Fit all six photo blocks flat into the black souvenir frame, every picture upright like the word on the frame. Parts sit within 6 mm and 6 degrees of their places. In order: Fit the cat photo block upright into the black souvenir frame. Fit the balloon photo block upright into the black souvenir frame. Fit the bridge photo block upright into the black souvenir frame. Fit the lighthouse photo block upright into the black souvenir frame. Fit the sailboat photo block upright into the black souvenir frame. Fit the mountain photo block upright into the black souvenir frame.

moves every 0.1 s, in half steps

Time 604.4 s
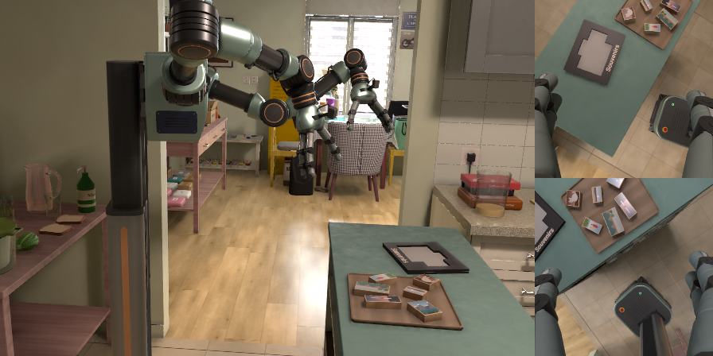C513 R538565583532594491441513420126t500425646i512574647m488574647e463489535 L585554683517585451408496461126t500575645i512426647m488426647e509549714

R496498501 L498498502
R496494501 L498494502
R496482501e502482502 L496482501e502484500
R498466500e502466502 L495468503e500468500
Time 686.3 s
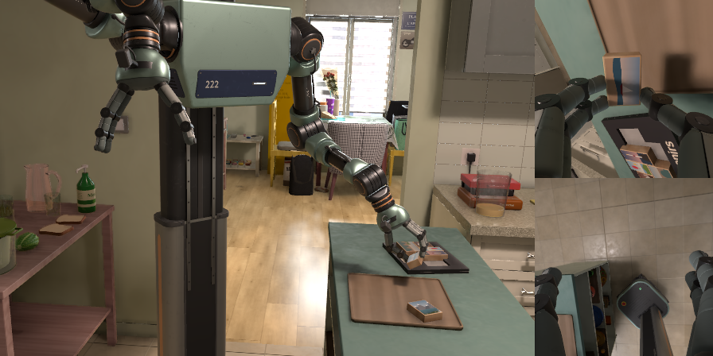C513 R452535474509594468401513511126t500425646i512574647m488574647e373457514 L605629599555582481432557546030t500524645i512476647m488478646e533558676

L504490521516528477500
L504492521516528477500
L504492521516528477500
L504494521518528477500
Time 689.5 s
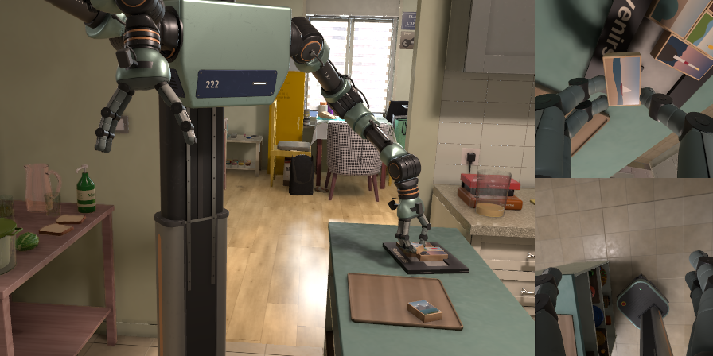C513 R452535474508594468401513511126t500425646i512574647m488574647e373457514 L615634630520598495587484547030t500524645i512476647m488478646e564534688

L507504520510536514500
L506506521509538516500
L505506519508534514500
L504502513504524509500
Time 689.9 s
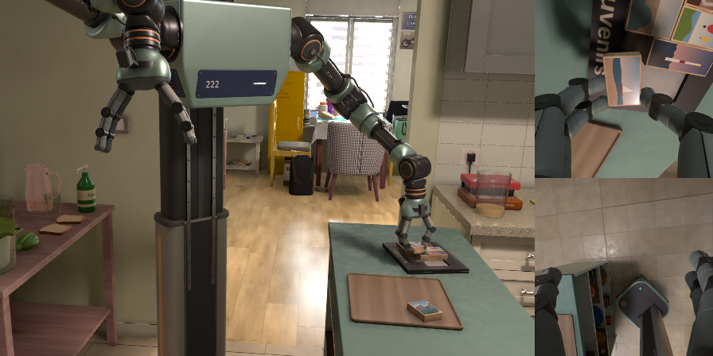C513 R452535474508594468401513511126t500425646i512574647m488574647e373457514 L617636634509600498597492523030t500524645i512476647m488478646e567534686

hold
hold
hold
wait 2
L498500502
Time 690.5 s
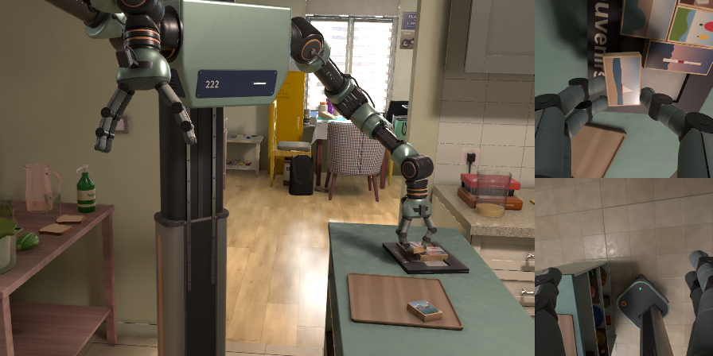C513 R452535474509594468401513511126t500425646i512574647m488574647e373457514 L617636635508600498598493519030t500524645i512476647m488478646e567534685

hold
hold
hold
L501500508503514507500
L503504515504528511500
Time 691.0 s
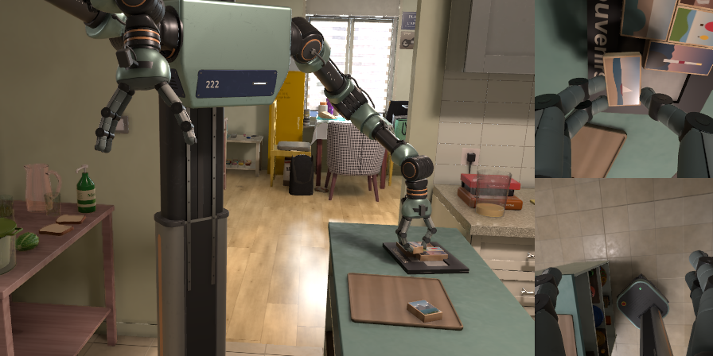C513 R452535474508594468401513511126t500425646i512574647m488574647e373457514 L617636635506600498599494516030t500524645i512476647m488478646e567535685

L505512515504528511500
L502516511502518509500
L501510504501508504500
L500502502
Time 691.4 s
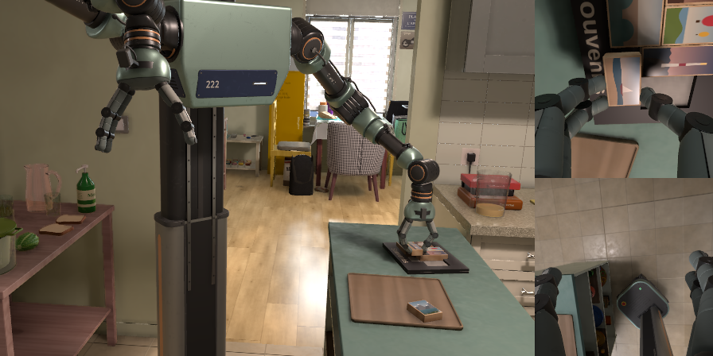C513 R452535474508594468401513511126t500425646i512574647m488574647e373457514 L617639637499600500600501501030t500524645i512476647m488478646e567538682

L498498502
hold
hold
L502502502
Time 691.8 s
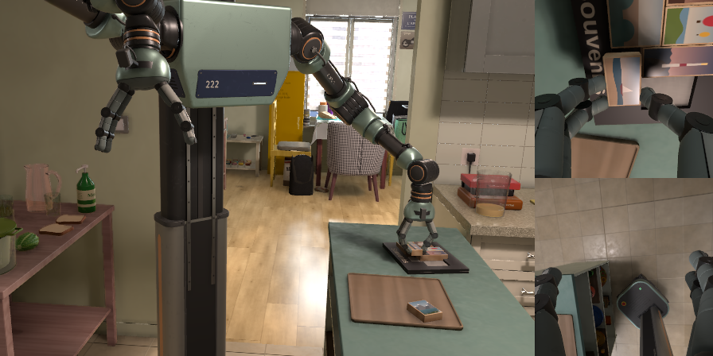C513 R452534474508594468401513511126t500425646i512574647m488574647e373458514 L617639637500600500600500501030t500524645i512476647m488478646e567538682

L502506502502502498500
L502508500
L500508500
L498510502
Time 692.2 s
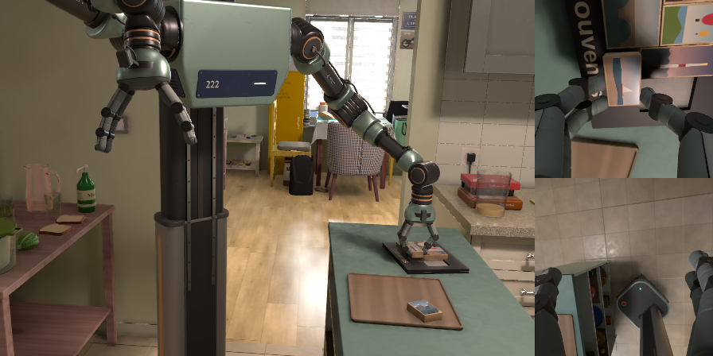C513 R452535474508594468401513511126t500425646i512574647m488574647e373457514 L618641637500600501600500500030t500524645i512476647m488478646e566540680

L497510504
L501508504
L505506507
L503508507
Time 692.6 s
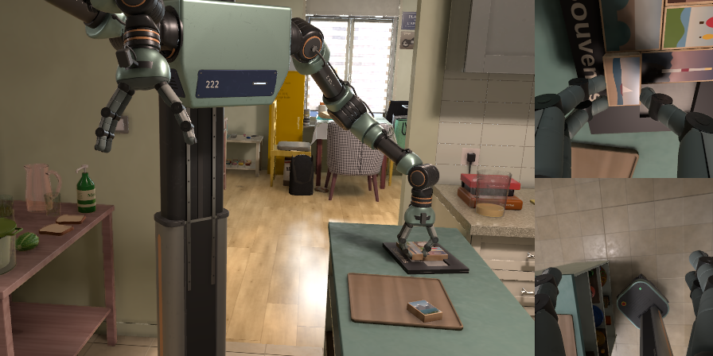C513 R452534474508594468401513511126t500425646i512574647m488574647e373458514 L618643638500600501600500500030t500524645i512476647m488478646e565542679

L499510504
L498510502
L498508502
L496508501
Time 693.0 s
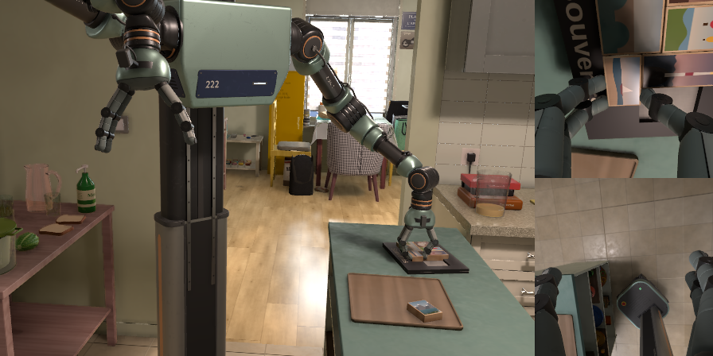C513 R452535474508594468401513511126t500425646i512574647m488574647e373458514 L618645638500600501600500500030t500524645i512476647m488478646e565543678

hold
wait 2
L500500502
hold
hold
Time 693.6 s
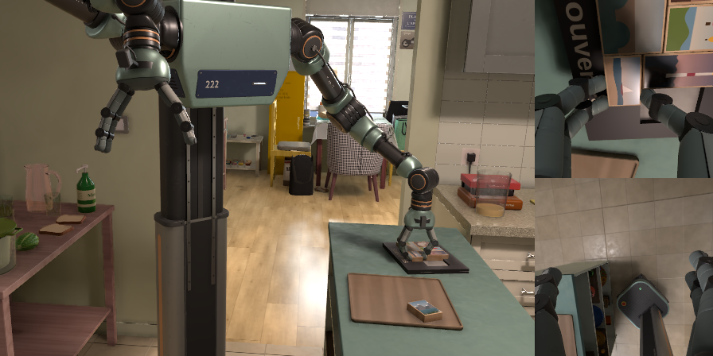C513 R452535474508594468401513511126t500425646i512574647m488574647e373457514 L618645638500600501600500500030t500524645i512476647m488478646e565544678

hold
L500498502
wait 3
Lt500491497i500508497m500506498
Lt500497499i500503499m500502499
Lt500501500i500499500m500499500
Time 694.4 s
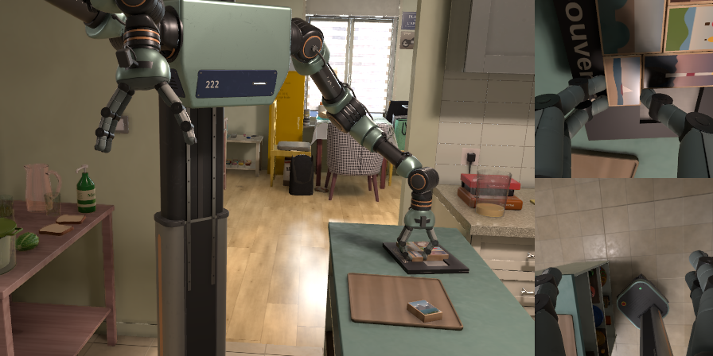C513 R452535474508594468401513511126t500425646i512574647m488574647e373458514 L618645638500600501600500500031t500524645i512476647m488478646e565544678

Lt500502500i500498500m500498500
Lt500503500i500497500m500497500
Lt500504500i500496500m500496500
Lt500506500i500495500m500495500
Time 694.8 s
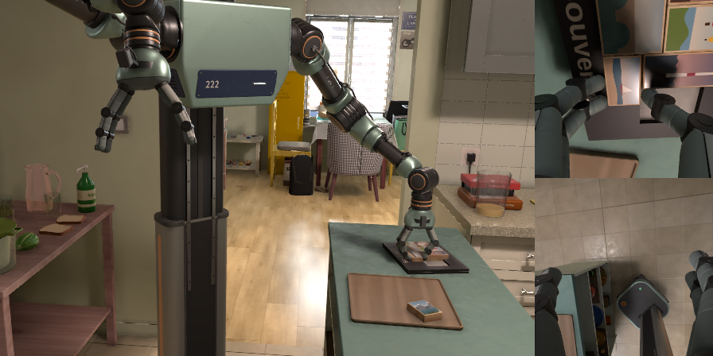C513 R452534474508594468401513511126t500425646i512574647m488574647e373458514 L618645638500600501600500500036t500527645i512473647m488475646e565544678

Li500497500
Lt500505500m500497500
Lt500501500
hold
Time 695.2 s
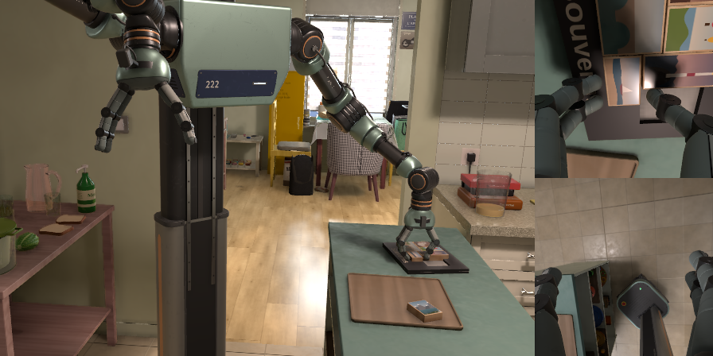C513 R452535474508594468401513511126t500425646i512574647m488574647e373458514 L618645638500600501600500500045t500532645i512470647m488471647e565544678

L498490502t500499500
L498480502t500499500
L498470502
L498466502
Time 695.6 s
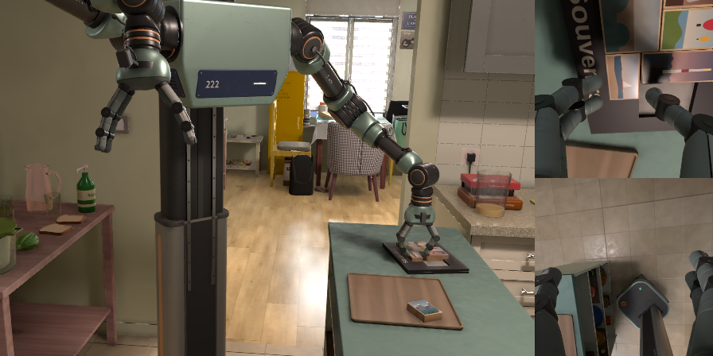C513 R452535474508594468401513511126t500425646i512574647m488574647e373458514 L618641638500600501600500501044t500531645i512470647m488470647e566541680

L498474500
L498488502
hold
hold
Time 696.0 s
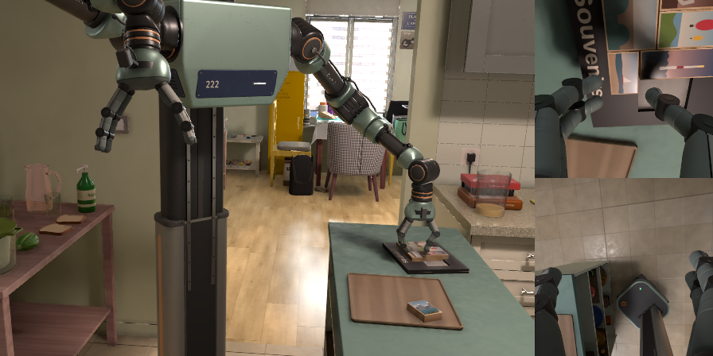C513 R452535474508594468401513511126t500425646i512574647m488574647e373457514 L618639638500600501600500500044t500531645i512470647m488470647e567538682

L497496495498490498500t500503500i500497500m500496500
L496494489497480493500t500512500i500488500m500488500
L495492485496470491500t500520500i500481500m500480500
L491492482494466489500t500522500i500477500m500477500
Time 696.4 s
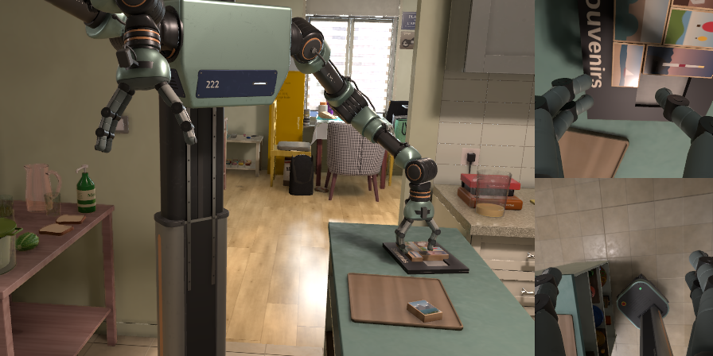C513 R452534474508594468401513511126t500425646i512574647m488574647e373458514 L618638636505600499599495516072t500546646i512456647m488456647e567537683

L491490480492462486500
L491490480490462488500
L494490479490462488500
L494492479490462488500m500499500
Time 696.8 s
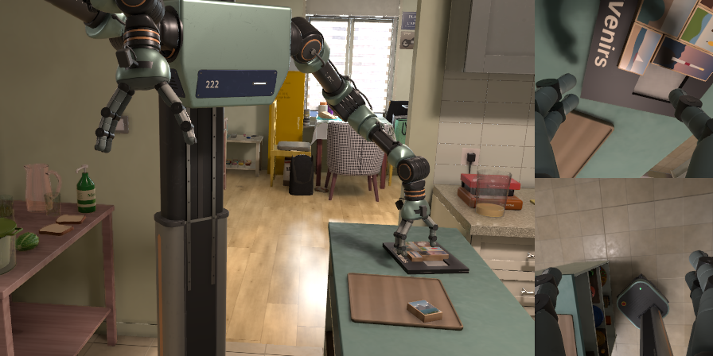C513 R452535474508594468401513511126t500425646i512574647m488574647e373457514 L617636631514599496590489542095t500556646i512444647m488444647e565536685

L493492480488462490500t500501500
L493490480486462489500
L493490480486462489500
L492490478486462489500
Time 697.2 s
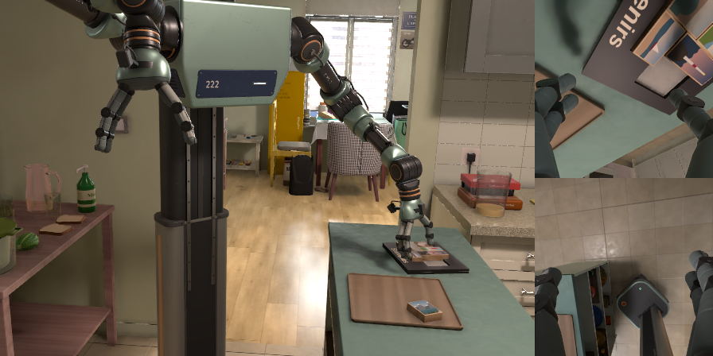C513 R452535474508594468401513511126t500425646i512574647m488574647e373457514 L616634627524597492575487565096t500557646i512444647m488444647e563536687

L493490480485462491500
L493490480485464491500
L493492480483464491500
L491492480481464491500
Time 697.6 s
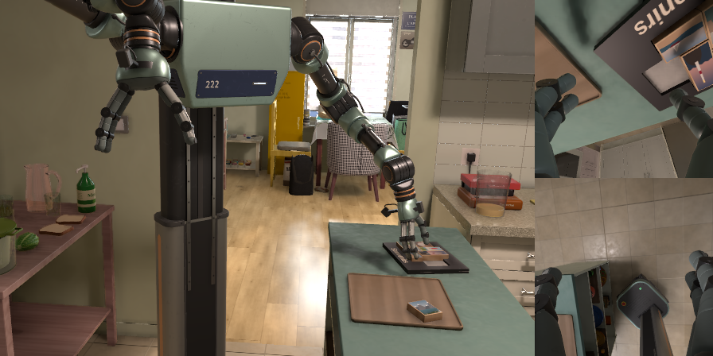C513 R452535474508594468401513511126t500425646i512574647m488574647e373457514 L615633622532594489555491583096t500557646i512444647m488444647e560538687

L491490480481464492500
L493490480481464492500
L494490479479464492500
L494492479479464492500
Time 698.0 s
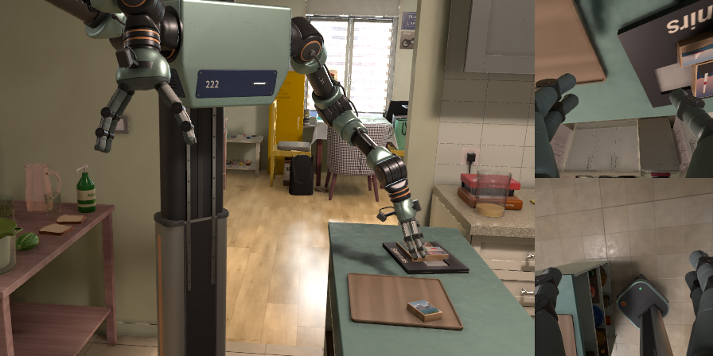C513 R452535474508594468401513511126t500425646i512574647m488574647e373457514 L614631618541590485532501595096t500557646i512444647m488444647e556541687

L493492480479466492500
L493492480477466494500
L493492480477466494500
L493490480477468494500
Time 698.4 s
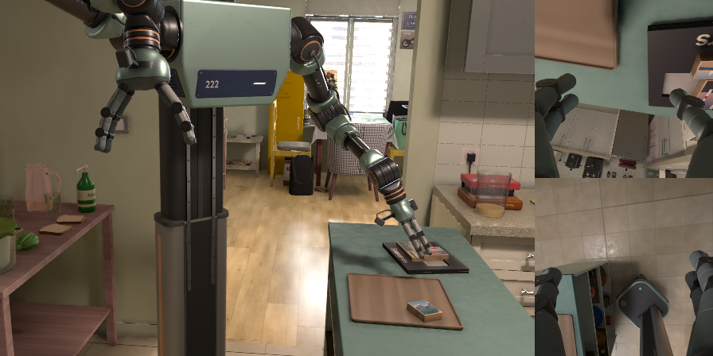C513 R452535474508594468401513511126t500425646i512574647m488574647e373457514 L613630613549586482509515598096t500557646i512444647m488444647e550545687

L492490478475468493500
L491492480475468493500
L493492480474470495500
L494490479472470495500
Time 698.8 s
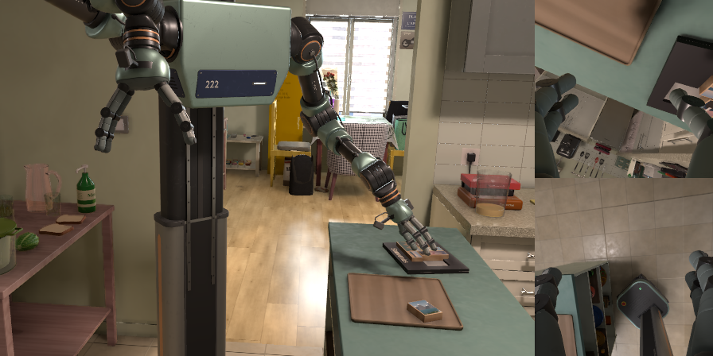C513 R452535474508594468401513511126t500425646i512574647m488574647e373457514 L612628609556580479488533594096t500557646i512444647m488444647e544549685

L494490479472470495500
L493492480472470495500
L495492481470470495500
L493492480470472497500
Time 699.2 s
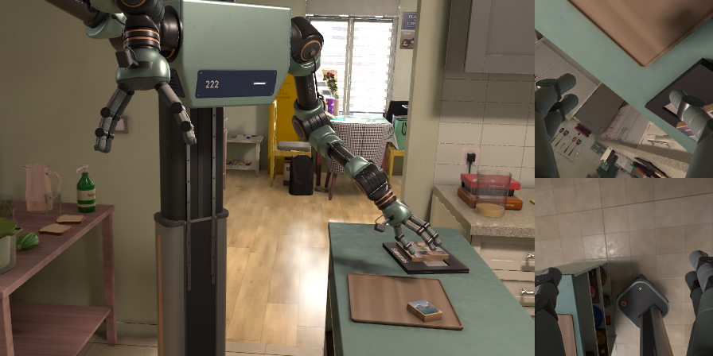C513 R452535474508594468401513511126t500425646i512574647m488574647e373457514 L611626604564573476471552581096t500557646i512444647m488444647e538553682

L493492480470472499500
L493494480469474501500
L495496481469474504500
L495498481470476509500
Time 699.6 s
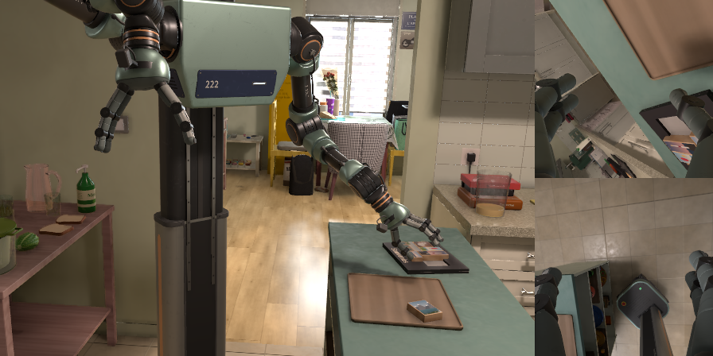C513 R452535474509594468401513511126t500425646i512574647m488574647e373457514 L610625600567569473456566561096t500557646i512444647m488444647e533556679

L496498479469476513500
L496498479469476513500
L495500481469476513500
L495500481469474515500
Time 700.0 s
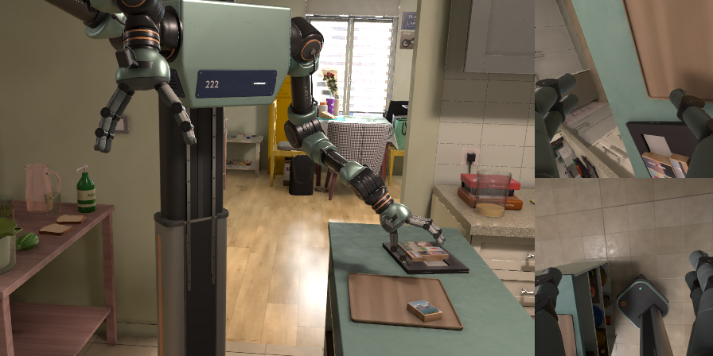C513 R452535474508594468401513511126t500425646i512574647m488574647e373457514 L609625595566569470441572537096t500557646i512444647m488444647e531558677

L495498481471474515500
L495498481473476515500
L495502481474476518500
L496504479478474520500
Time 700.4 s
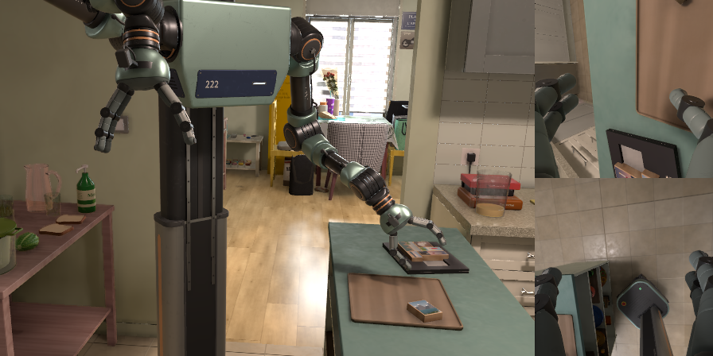C513 R452535474509594468401513511126t500425646i512574647m488574647e373457514 L608625590563571468429569512096t500557646i512444647m488444647e531559674

L496504479480472523500
L496504479482472523500
L496506479484470523500
L496506479485470524500
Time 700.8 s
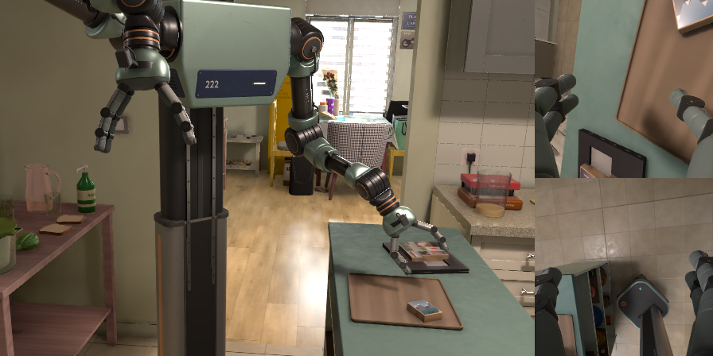C513 R452535474509594468401513511126t500425646i512574647m488574647e373457514 L608627586557577472418556488096t500557646i512444647m488444647e532562668

L496504479485470524500
L498504479485470524500
L495506481485470524500
L495506481486468522500
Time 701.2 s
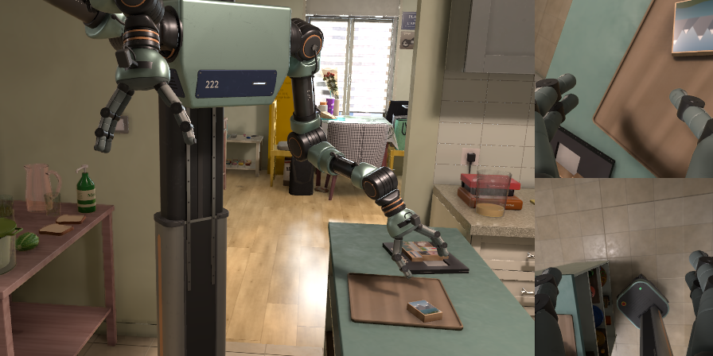C513 R452535474508594468401513511126t500425646i512574647m488574647e373458514 L607628581550583475416540465096t500557646i512444647m488444647e534565662

L496504479488468522500
L498504479488468522500
L498504479490468523500
L496506479490466521500
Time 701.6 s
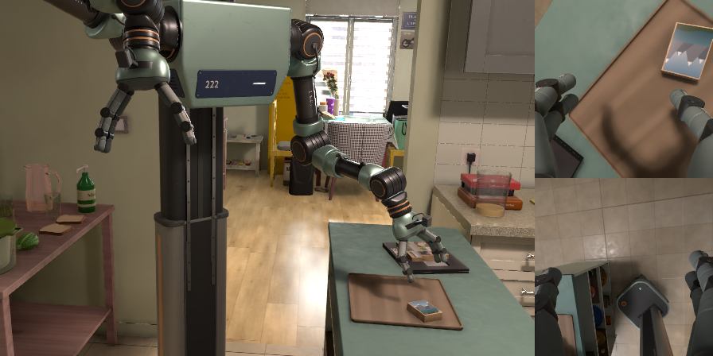C513 R452535474509594468401513511126t500425646i512574647m488574647e373458514 L606630577542588479421524443096t500557646i512444647m488444647e536567655

L496506479490466521500
L496506479490466521500
L498504479492466519500
L497504481495468517500
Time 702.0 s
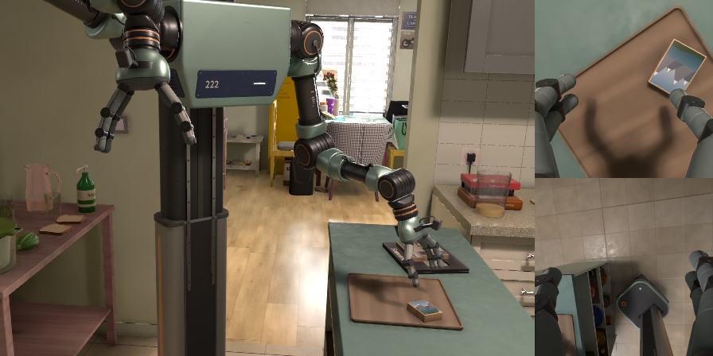C513 R452535474509594468401513511126t500425646i512574647m488574647e373458514 L605631572534592483436510424096t500557646i512444647m488444647e538568647

L498502489496478511500
L498500498
hold
L500498502500500500500
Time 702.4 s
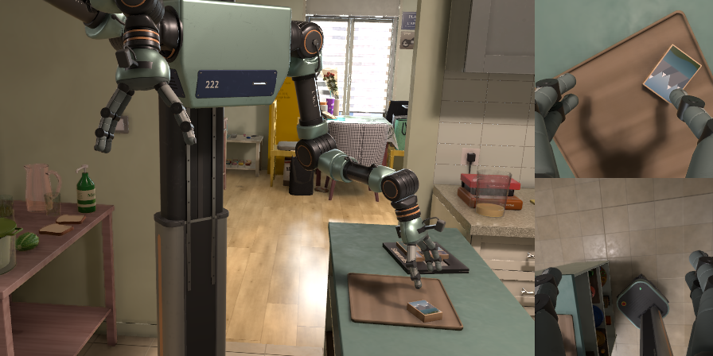C513 R452535474509594468401513511126t500425646i512574647m488574647e373458514 L605632571532593484441507420096t500557646i512444647m488444647e539568644

L500500502500498502500
L499502494497486508500
L499504486496472513500
L498504479497464518500
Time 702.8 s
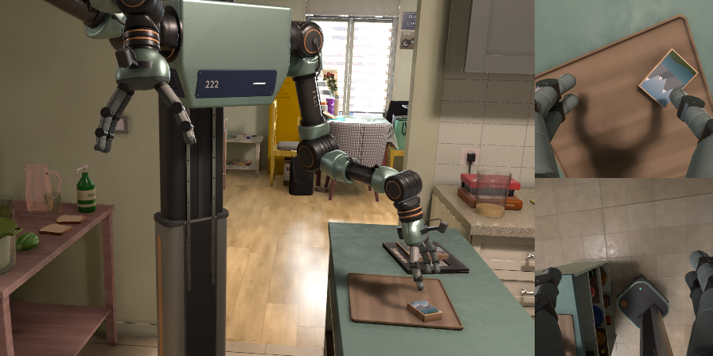C513 R452535474509594468401513511126t500425646i512574647m488574647e373458514 L604632569528595486451501413096t500557646i512444647m488444647e540568642

L496506477497462518500
L496506477497464518500
L495506481497464518500
L498504479497462516500
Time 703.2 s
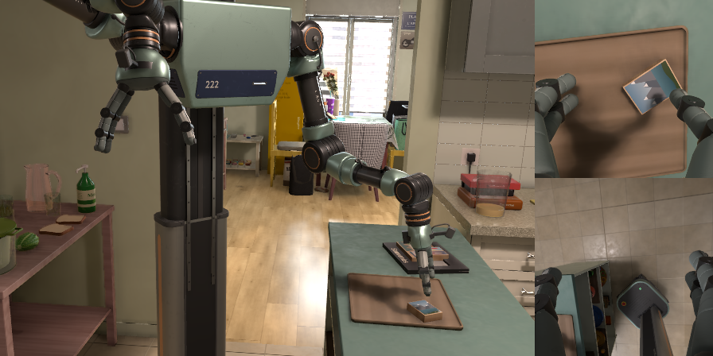C513 R452535474509594468401513511126t500425646i512574647m488574647e373458514 L604634564519598490476495403096t500557646i512444647m488444647e543568633

L496506479499462516500
L496506479501462516500
L498504479501462516500
L498504479501462514500
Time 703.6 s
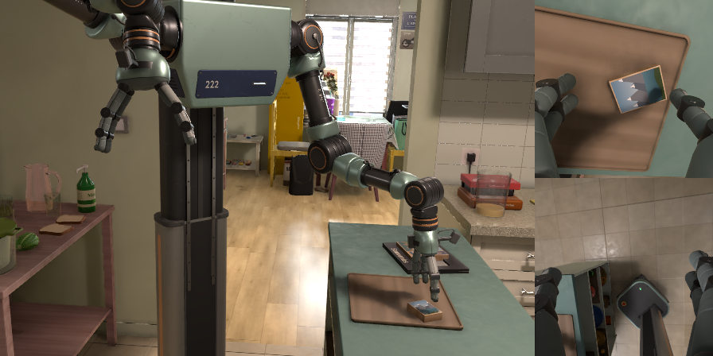C513 R452535474509594468401513511126t500425646i512574647m488574647e373458514 L603635559510599494503494400096t500557646i512444647m488444647e547567625

L498506479504462513500
L496506479504462513500
L495506481504464513500
L497512485502470511500
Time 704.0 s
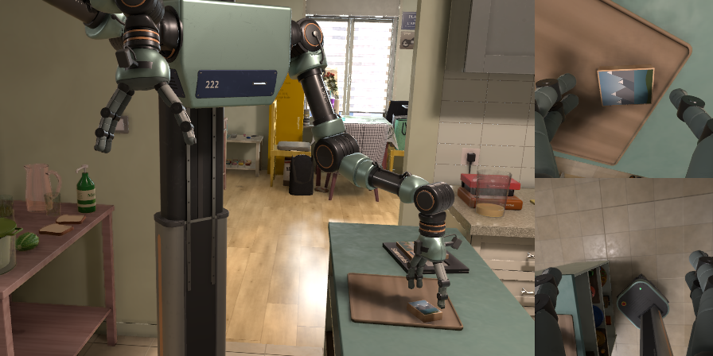C513 R452535474509594468401513511126t500425646i512574647m488574647e373458514 L602637555502600499529498404096t500557646i512444647m488444647e550564617

L498514491503480507500
L498510498
hold
hold
L500498502
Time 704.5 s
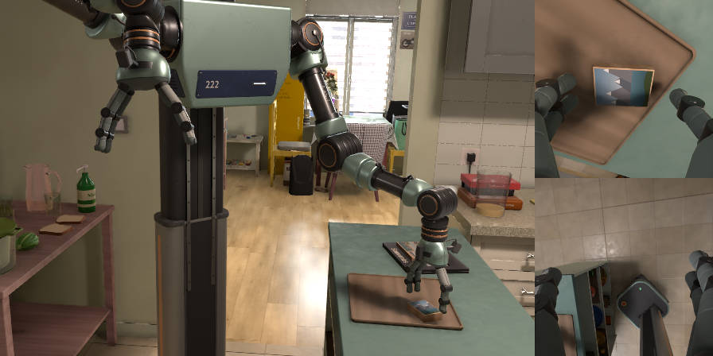C513 R452535474509594468401513511126t500425646i512574647m488574647e373458514 L602639554500600500535500406096t500557646i512444647m488444647e552563614

L500500502t500496500i500503500m500504500
L502506502t500495500i500504500
L502514502i500504500m500505500
L502522502i500504500m500505500
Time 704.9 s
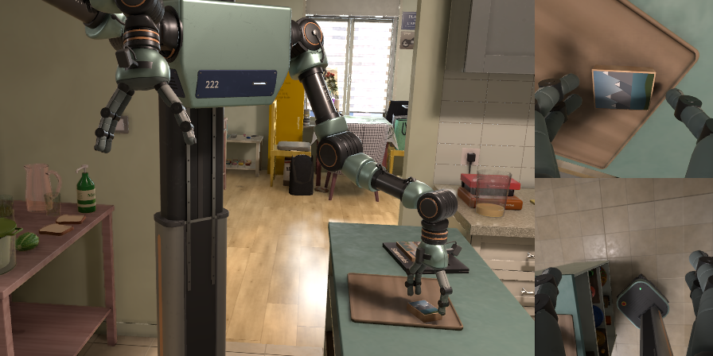C513 R452535474509594468401513511126t500425646i512574647m488574647e373458514 L602641554500600500535500406088t500553646i512447647m488448647e552562613

L502526502t500498500i500504500m500505500
L499522504i500504500m500505500
L499514504t500497500i500504500m500505500
L500506502t500497500i500504500m500505500
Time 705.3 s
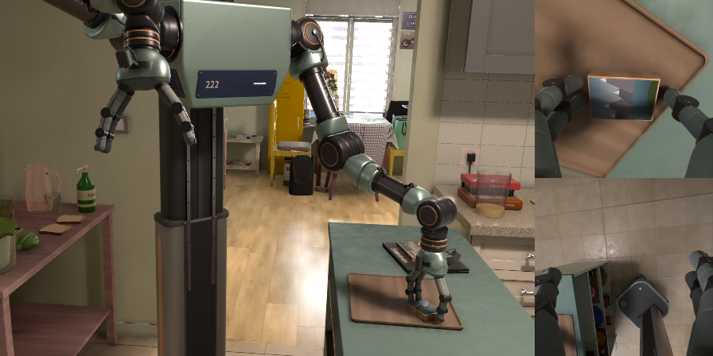C513 R452535474508594468401513511126t500425646i512574647m488574647e373458514 L602646554500600500535500406080t500550646i512452647m488454647e553562612

Lt500497500i500505500m500505500
Lt500497500i500505500m500505500
L500498502500498500500t500497500i500505500m500505500
Lt500496500i500505500m500505500
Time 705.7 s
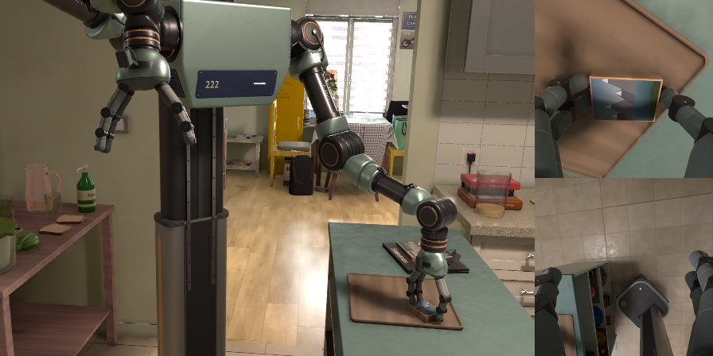C513 R452535474509594468401513511126t500425646i512574647m488574647e373458514 L602646554500600500536500407072t500547646i512457647m488459647e553562611

Lt500496500i500505500m500505500
Lt500496500i500505500m500505500
Lt500501500i500505500m500500499
Lt500499500i500501500m500501500
Lt500494500i500503500m500504500
Lt500489499i500506499m500507499
Lt500487499i500508499m500509499
